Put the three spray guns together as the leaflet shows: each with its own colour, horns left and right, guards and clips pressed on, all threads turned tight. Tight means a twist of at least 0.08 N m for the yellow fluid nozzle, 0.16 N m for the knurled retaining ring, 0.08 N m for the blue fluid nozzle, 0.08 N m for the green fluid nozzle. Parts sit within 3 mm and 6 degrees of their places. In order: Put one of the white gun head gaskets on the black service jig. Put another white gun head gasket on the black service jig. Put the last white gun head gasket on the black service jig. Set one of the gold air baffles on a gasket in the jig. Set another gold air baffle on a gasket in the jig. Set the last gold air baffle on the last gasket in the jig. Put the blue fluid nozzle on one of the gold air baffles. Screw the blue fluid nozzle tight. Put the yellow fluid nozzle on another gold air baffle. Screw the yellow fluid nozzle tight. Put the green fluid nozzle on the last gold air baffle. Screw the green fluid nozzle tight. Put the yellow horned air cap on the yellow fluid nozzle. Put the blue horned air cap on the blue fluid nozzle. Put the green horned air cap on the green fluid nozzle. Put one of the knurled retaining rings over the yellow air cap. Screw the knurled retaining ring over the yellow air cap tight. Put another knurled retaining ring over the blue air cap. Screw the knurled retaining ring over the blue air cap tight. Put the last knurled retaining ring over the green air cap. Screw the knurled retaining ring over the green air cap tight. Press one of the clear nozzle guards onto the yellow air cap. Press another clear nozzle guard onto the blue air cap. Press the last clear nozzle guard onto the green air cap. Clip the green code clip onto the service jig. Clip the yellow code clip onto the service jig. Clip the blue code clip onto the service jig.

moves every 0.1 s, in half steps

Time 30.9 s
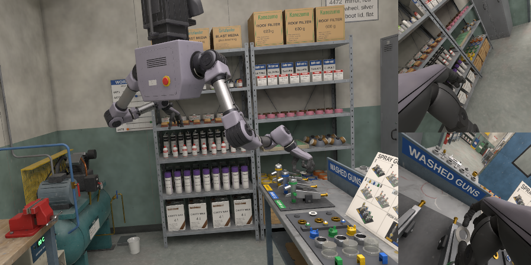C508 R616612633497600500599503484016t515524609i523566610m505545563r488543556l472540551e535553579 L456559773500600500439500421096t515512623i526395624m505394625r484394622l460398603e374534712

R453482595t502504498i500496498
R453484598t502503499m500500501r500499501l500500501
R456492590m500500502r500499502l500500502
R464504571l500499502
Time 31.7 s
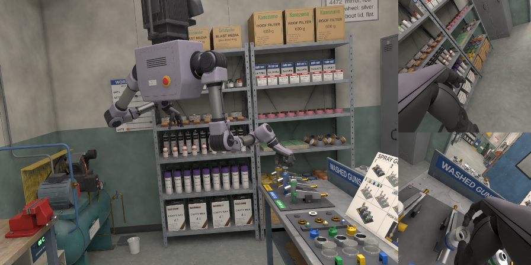C508 R603613660497600500599503484016t515524609i523566610m505544566r488541559l473539553e520562607 L456559773500600500439500421096t515512623i526395624m505394625r484394622l460398603e374533712

R499504498
hold
hold
R500502500502502499500
R500506503
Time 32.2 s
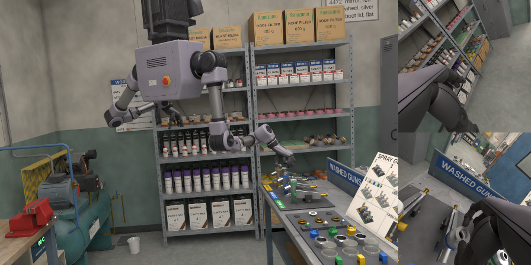C508 R603613660497600501599503484016t515524609i523566610m505544566r488541559l473539553e520562607 L457559773500600500439500421096t515512623i526395624m505394625r484394622l460398603e374533712

R500510503
R501508502
R500508500
R500510500
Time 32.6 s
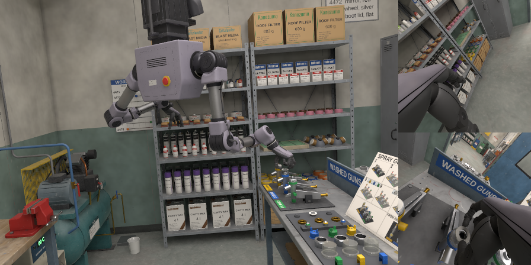C508 R603615660498600501599502484016t515524609i523566610m505544566r488541559l473539553e520562607 L457559773500600500439500421096t515512623i526395624m505394625r484394622l460398603e374533712

R500508500
R500500500
Rt502504499
Rt502504498m500501499r500501499
Rl500501499
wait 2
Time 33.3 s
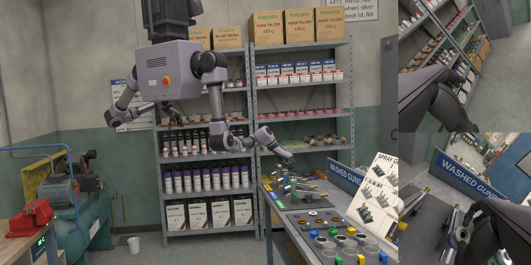C508 R603615660498600501599502484017t515524609i523566610m505545565r488542558l472540552e520562607 L456559773500600500439500421096t515512623i526395624m505394625r484394622l460398603e374533712

hold
R500496500t501502499i500498499
R499492498t500499500i500501500
R498488497
Rt499497500i500504500m500500502r500499502l500499502
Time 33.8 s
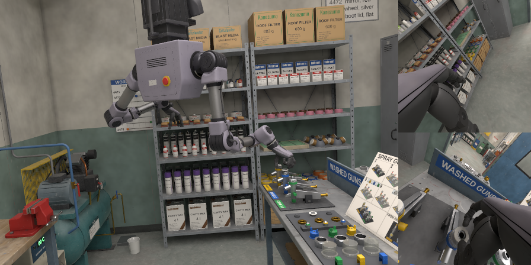C508 R603614660498600501599502484017t516523609i523566609m505545565r488542558l472540552e520562607 L457559773500600500439500421096t515512623i526395624m505394625r484394622l460398603e374533712

Rt499499500m500499505r500498504l500499504
Ri500502500m500499507r500499505l500499504
Rt500501500r500499505l500499504
Rt501502500i500498500m500500504r500499504l500499504
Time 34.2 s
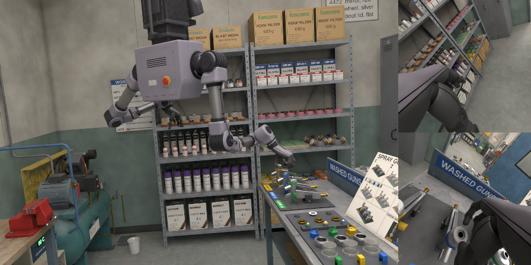C508 R603614660498600501599502484019t515522609i523569609m505543572r489541563l473538557e520562607 L456559773500600500439500421096t515512623i526395624m505394625r484394622l460398603e374533712

R500500500500498500500t501505500i500495500
R500502500
R500504500m500500501
R500504500
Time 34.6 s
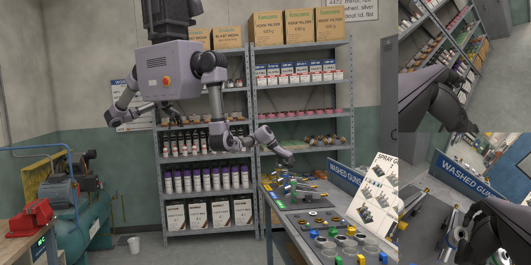C508 R603614659498600501599502485012t516527609i523565609m505544574r489540566l473538560e520562606 L456559773500600500439500421096t515512623i526395624m505394625r484394622l460398603e374533712

R500506500t500502500
R500510500t500499499i500498499
R500512500t499498500i500499500
R497514500t500499500
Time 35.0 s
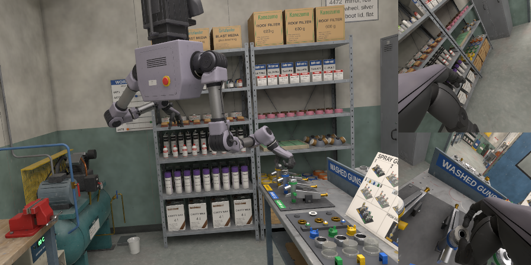C508 R603615660498600501599502485011t516527608i522563608m505543574r489540566l473538560e520562606 L457559773500600500439500421096t515512623i526395624m505394625r484394622l460398603e374533712

R494516499498500501500t500502500i500499500m500500499l500500499
R493520501t501505499i500496499m500500497r500500498l500500497
R493522501t501507499i500495499r500500497
R493520498m500500497
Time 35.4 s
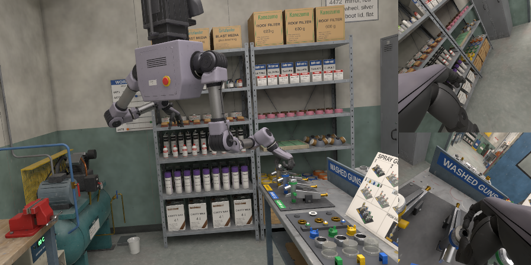C508 R603617660498600501599502485006t516531606i522560607m505544572r489540564l473538557e520562607 L457559773500600500439500421096t515512623i526395624m505394625r484394622l460398603e374533712

R493520498t500503500i500497500m500500497r500500497l500500498
R490524497t500501501i500499501m500500497r500500497l500500498
R490528497t500500502i500500502m500500497l500500498
R490532497t500500502i500501502m500500497r500501498l500501498
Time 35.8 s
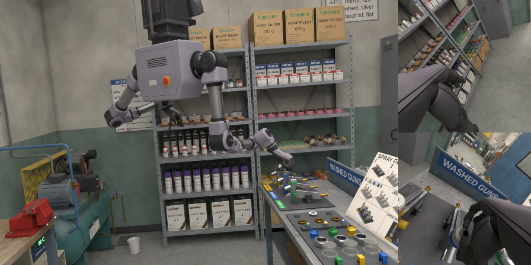C508 R603618660499600501599501485006t516531605i522559606m505544568r489540560l473538555e519562607 L457559773500600500439500421096t515512623i526395624m505394625r484394622l460398603e374533712

Rt500499503i500502503
R496502501500500500500m500500501r500501500l500501500
Rr500501502l500500502
Ri500500502m500500503r500500502
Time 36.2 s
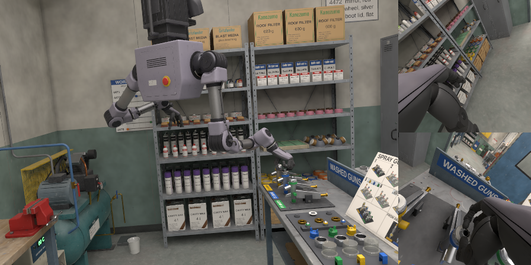C508 R603617660499600502599501485007t516530607i522561608m505544568r488541561l473539555e519562607 L457559773500600500439500421096t515512623i526395624m505394625r484394622l460398603e374534712

Rt500500501i500502501r500500502
hold
hold
R499502498m500500501l500500501
R499498498t500496502i501505502m500500502r500500501l500499502
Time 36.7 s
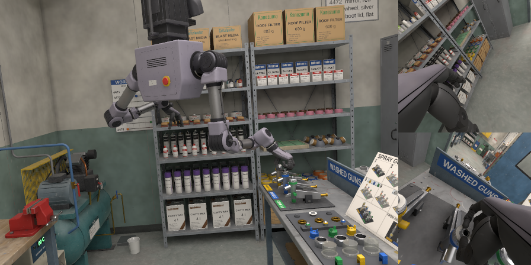C508 R603617660499600501599501485007t516531607i522562608m505544570r489541562l473539556e519562607 L457559773500600500439500421096t515512623i526395624m505394625r484394622l460398603e374533712

R500492500t500490502i501511502m500500503r500499503l500499503
R500484500t499488502i501513501m500500504r500499504l500499503
R500472500t500490500i501510500
R502468496t500494499
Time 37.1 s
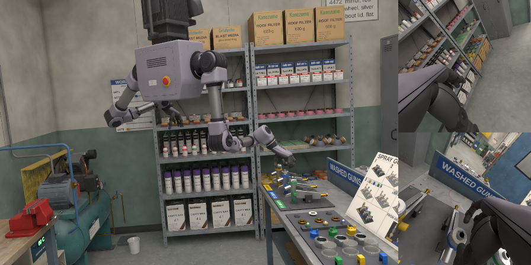C508 R602613660499600501599501485026t515518609i523575610m505543574r489540566l473537559e519562607 L457559773500600500439500421096t515512623i526395624m505394625r484394622l460398603e374533712

R506470478
R507478454
R511488423
R513498403500498500500
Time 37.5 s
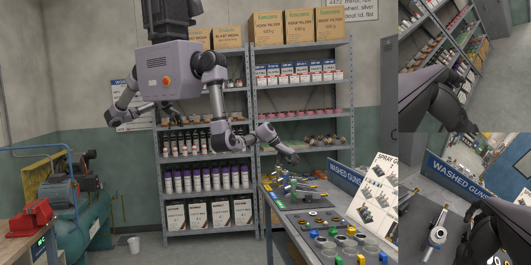C508 R604609648499600501599501485028t516517608i524576610m505543574r489540566l473537560e521560596 L456559773500600500439500421096t515512623i526395624m505394625r484394622l460398603e374533713

R514504392
R514510392
R514518392
R514524395
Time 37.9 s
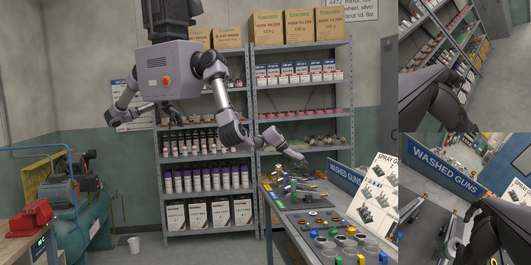C508 R608612624499600501599501486028t516517608i524576610m505543574r489540566l473537560e529549569 L457559773500600500439500421096t515512623i526395624m505394625r484394622l460398603e374533713

R514534398
R513544400
R513550406
R511556410
